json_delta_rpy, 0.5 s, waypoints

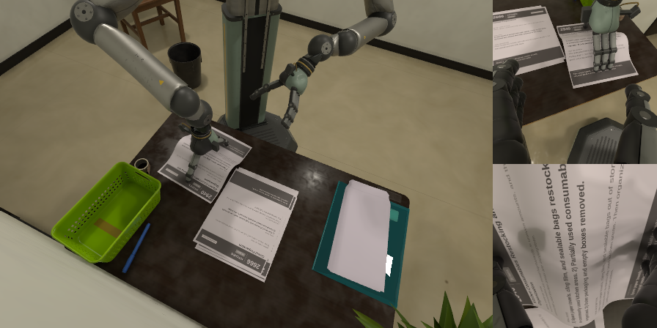R 385 -347 3, 0 1 -100, -62 78 1, 126, tips 0 -96 131, 23 93 135, 0 92 135, -23 92 135. L 364 -117 160, 30 -76 -57, -93 -37 0, 126, tips 0 76 145, 23 -74 147, 0 -74 147, -23 -74 147. Camera 895 -424 784, -49 22 -85, 35 94 4

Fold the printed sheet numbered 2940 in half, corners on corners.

{"right": {"position": {"x": -1.3, "y": -0.6, "z": -0.2}, "rotation": {"roll": -0.3, "pitch": 0.0, "yaw": 0.0}, "thumb": {"thumb_x": 0.0, "thumb_y": 24.1, "thumb_z": 14.1}, "index": {"index_x": 0.0, "index_y": -18.9, "index_z": 12.1}, "middle": {"middle_x": 0.0, "middle_y": -20.3, "middle_z": 11.8}, "ring": {"ring_x": 0.0, "ring_y": -20.4, "ring_z": 11.7}}, "left": {"position": {"x": 0.6, "y": -1.0, "z": -0.3}, "rotation": {"roll": 0.0, "pitch": -0.2, "yaw": 0.7}, "ring": {"ring_x": 0.0, "ring_y": 0.1, "ring_z": 0.1}}}
